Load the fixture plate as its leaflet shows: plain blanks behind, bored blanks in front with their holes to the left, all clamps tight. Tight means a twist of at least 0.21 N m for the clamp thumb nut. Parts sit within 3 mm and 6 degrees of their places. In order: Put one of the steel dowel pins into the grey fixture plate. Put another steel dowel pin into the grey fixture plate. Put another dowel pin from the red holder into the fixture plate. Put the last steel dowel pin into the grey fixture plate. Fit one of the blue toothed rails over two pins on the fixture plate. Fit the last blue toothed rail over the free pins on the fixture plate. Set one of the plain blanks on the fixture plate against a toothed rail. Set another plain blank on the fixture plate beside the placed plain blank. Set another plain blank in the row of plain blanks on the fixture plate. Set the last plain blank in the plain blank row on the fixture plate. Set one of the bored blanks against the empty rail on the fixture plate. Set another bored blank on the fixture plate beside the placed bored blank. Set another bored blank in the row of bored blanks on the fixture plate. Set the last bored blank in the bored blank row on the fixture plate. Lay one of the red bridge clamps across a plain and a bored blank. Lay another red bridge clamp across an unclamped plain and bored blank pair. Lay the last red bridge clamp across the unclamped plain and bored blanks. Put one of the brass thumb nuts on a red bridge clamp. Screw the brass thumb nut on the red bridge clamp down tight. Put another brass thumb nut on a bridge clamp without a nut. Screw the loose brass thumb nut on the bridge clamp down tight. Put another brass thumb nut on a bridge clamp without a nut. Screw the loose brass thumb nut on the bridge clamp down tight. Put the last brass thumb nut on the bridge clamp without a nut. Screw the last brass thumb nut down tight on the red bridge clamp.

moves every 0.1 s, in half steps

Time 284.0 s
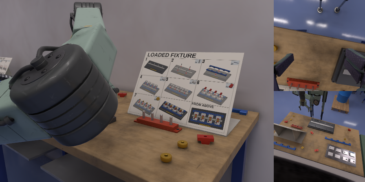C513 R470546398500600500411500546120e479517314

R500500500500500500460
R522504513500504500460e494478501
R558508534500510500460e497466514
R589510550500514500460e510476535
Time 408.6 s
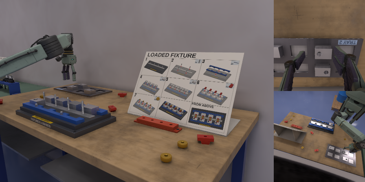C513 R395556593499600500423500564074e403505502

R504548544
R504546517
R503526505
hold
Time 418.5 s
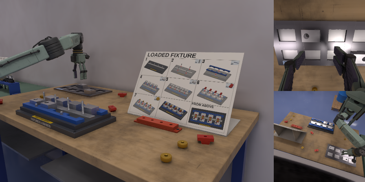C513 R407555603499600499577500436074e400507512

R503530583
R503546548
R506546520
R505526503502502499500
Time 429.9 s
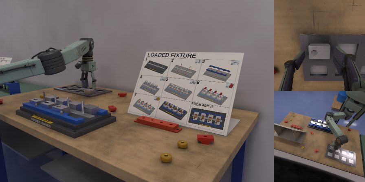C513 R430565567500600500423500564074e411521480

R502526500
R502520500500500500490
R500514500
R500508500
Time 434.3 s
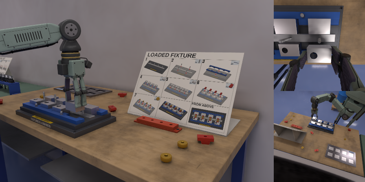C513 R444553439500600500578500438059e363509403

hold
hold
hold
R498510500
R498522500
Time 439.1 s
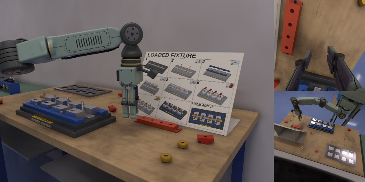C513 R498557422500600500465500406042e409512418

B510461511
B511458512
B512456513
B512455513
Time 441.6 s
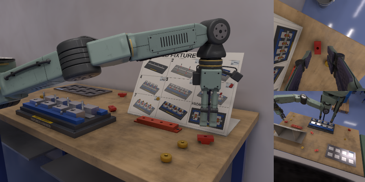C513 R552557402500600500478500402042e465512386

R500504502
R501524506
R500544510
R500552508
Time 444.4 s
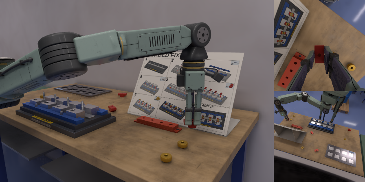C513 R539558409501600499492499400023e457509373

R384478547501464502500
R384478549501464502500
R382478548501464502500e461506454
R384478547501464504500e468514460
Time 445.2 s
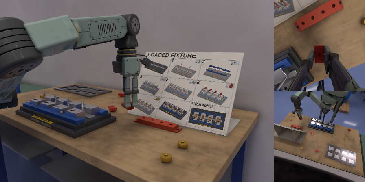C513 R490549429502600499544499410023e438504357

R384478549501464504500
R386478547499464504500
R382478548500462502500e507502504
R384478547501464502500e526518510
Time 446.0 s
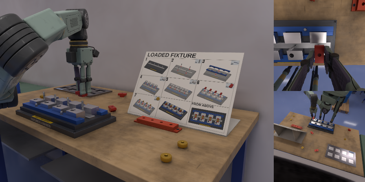C513 R449543446500600499578499438023e441503359

R498512501
R500504500
hold
hold
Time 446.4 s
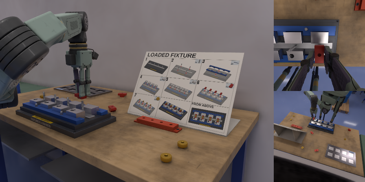C513 R449545446500600500578500438023e441504358

R500504498
R500512498
R500518500
R500524500
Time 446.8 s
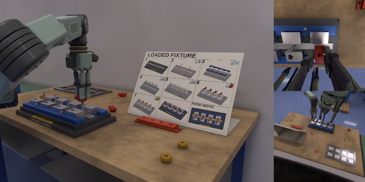C513 R449548446500600500578500438023e441505358

R500532500
R500540500
R500536500
R500526500
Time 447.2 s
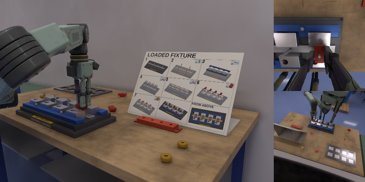C513 R449555446500600500578500438023e442508357

R500516500
R500510500
hold
hold
R500502500500500500515
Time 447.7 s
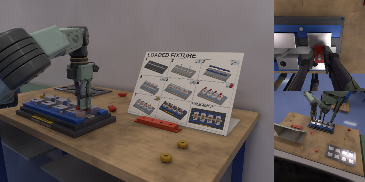C513 R449557446500600500578500438023e442509357

hold
hold
hold
hold
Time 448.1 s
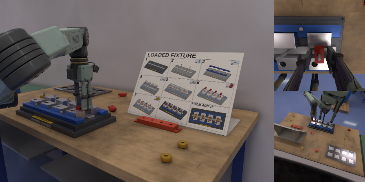C513 R449557446500600500578500438038e442509357

hold
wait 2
R500496500
R500494500
R500474500
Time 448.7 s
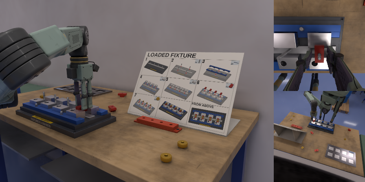C513 R449556446500600500578500438039e442509357

R500444502
R504438517500504500503
R511458542500512500500e523462544
R522482573500522500500e555476574
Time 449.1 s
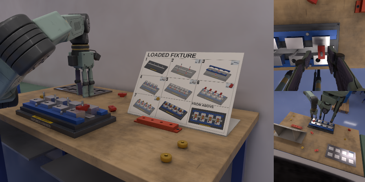C513 R450545452500600500575500433042e443503362

R530502601500530500500e576490598
R532512618500534500500e580494613
R531514620500536500500e575508618
R533514621502536499500e561508617
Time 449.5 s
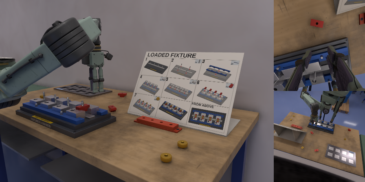C513 R457548476499600499555500417042e460502385

R533516621502536499500e547508616
R533516621500536498500e540512618
R533516623500536498500e528510617
R533516623502536499500e514500614
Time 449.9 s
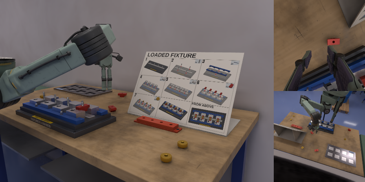C513 R464550499499600499535499406042e468503411

R533514621503536497500e505498612
R534514619503536497500
R535516623502536499500
R535518623502536499500
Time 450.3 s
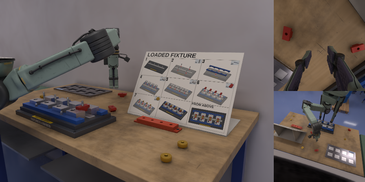C513 R472554528499600499506499400042e468504436

R533516621502536499500
R533518614503534497500
R531522606503532497500
R523536579500524498500
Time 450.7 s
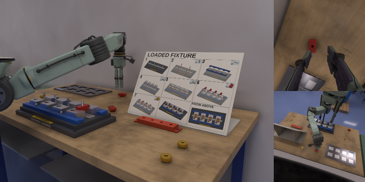C513 R478558551499600499482499402042e461509462

R512552544500514498500
R507550516503506497500
R505528503
hold
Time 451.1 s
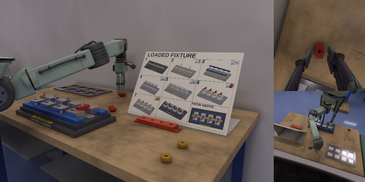C513 R479566555500600500478500403042e460514467

hold
hold
hold
R500510500
R502520500500502502500
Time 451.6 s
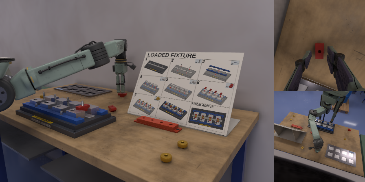C513 R479567555500600500478500403042e460514467

R502524500
R500520500500500500486
R500514500
R500508500
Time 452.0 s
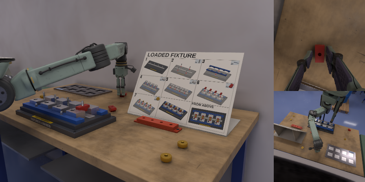C513 R480571555500600500477500403032e461516467

R500504500
R500502500500502500471
hold
R500500500500500500500
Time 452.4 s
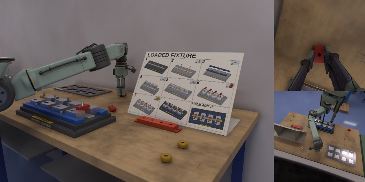C513 R480571555500600500476500403024e461516467

hold
R500498500
R500486500
R500470500
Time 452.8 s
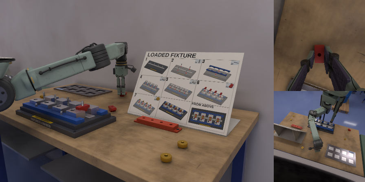C513 R480569555500600500477500403023e461516467

R500454500
R500446500
R500462500
hold
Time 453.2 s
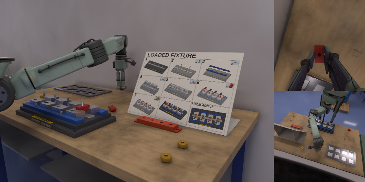C513 R479561555500600500477500403023e459512468

R500500500
hold
hold
hold
R472492477500488500500
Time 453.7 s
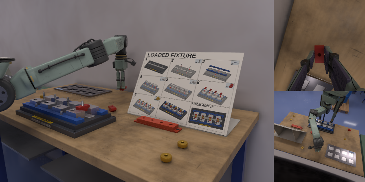C513 R479561555500600500478500403023e459512468

R441486453500476500500
R418478436500470500500
R410478428500466502500
R403478424500462502500
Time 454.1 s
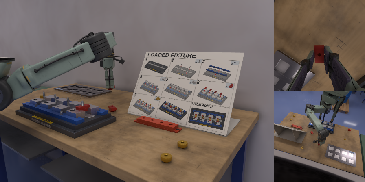C513 R464558543501600501497501400023e464505453

R403478424497462503500e520500439
R403476424497464503500e520514451
R405478424498464501500e514508456
R403478422498462501500
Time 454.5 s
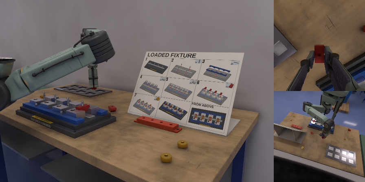C513 R441552525501600501527501404023e468505441

R403476424498462501500
R405478424498462501500
R405478424498462501500
R405478424498464501500
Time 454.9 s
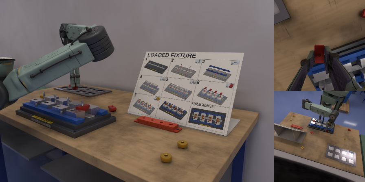C513 R421548509501600501552500415023e468502433

R401476423498462501500e499494496
R404478426498462501500e499496506
R406480427498464501500e495492511
R418482436498470501500
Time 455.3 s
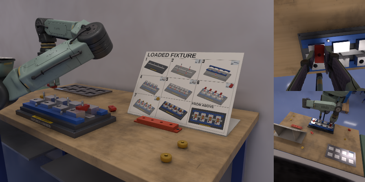C513 R401543494501600501573500431023e467500433

R436486450498476501500
R463502473497486503500
R486514491
R497514497500498502500
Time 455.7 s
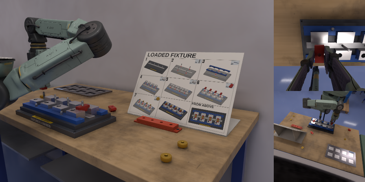C513 R395544489500600499578500438023e466499435

hold
R500498500
hold
hold
hold
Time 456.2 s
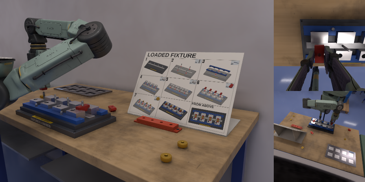C513 R395545489500600500578500438023e466499435

R500500502
hold
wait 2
R500504500
R500510498
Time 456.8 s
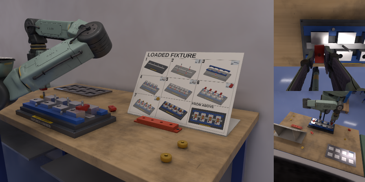C513 R395545489500600500579500438023e466499436

R500516498
R499522498
R498534500
R500540500
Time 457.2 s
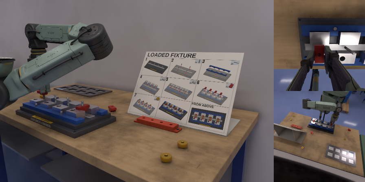C513 R395551489500600500579500438023e467501436

R500536500
R500526500
R500516500e505512505
R500510500
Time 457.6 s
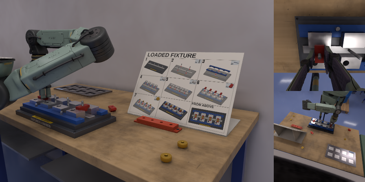C513 R395557489500600500579500438023e468503436

hold
hold
R500500500500500500515
hold
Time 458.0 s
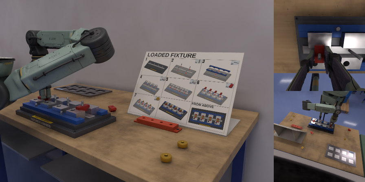C513 R395557489500600500579500438024e468504436

hold
hold
hold
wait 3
R500498500
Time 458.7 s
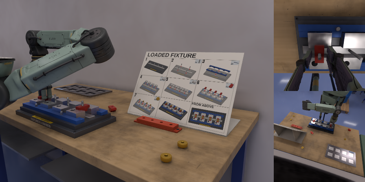C513 R395557489500600500579500438039e468504436

R500496500
R500488500
R500462500
R497440505500498500503
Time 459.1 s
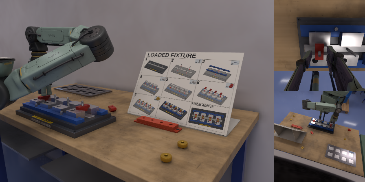C513 R395551489500600500579500438039e467502436

R483448519500490500500
R469470538500478500500
R451496560498466500500e477520608
R436514580500456500500e466538638
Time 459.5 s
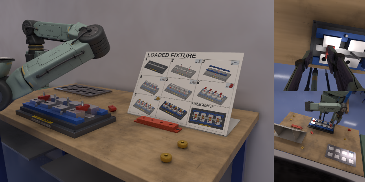C513 R387546499500600499589500454042e463501448

R428524590500452500500e453532633
R425526591502450500500
R425526591502448500500
R425526593502448500500
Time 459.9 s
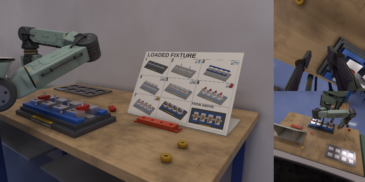C513 R371552518500600499599500490042e451506474

R425526591502450500500
R428524588502450500500
R437522578502456500500e433512558
R453516559504468501500
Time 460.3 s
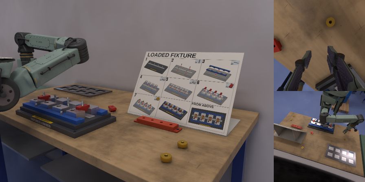C513 R357557535501600498597499523042e435510491

R474508533504482501500
hold
hold
R502500500501500502500
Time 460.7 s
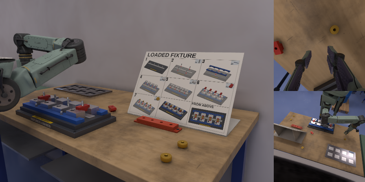C513 R355557538501600500596499528042e432510494

hold
B499500501
B494499511
B485497528
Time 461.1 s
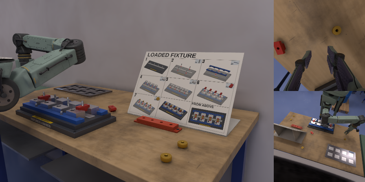C513 R353557538500600500596500529042e431510494

B476495544
B471494552
B473495548
B479496537
